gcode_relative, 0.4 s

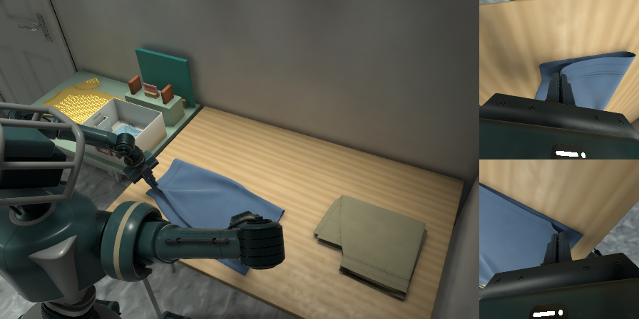R 256 -415 843, 19 5 -98, -91 -36 -19, 3. L 484 -16 841, 11 -22 -97, 81 -54 21, 3. Base. Camera -452 -637 1958, 69 21 -69, 24 -97 -6

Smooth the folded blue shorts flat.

T1 G91 G1 X-7.2 Y-0.8 Z-0.9 A3.1 B-3.8 C-10.4 S1.1
T2 G91 G1 X-4.0 Y6.1 Z-0.9 A-5.5 B-1.2 C5.9 S1.0
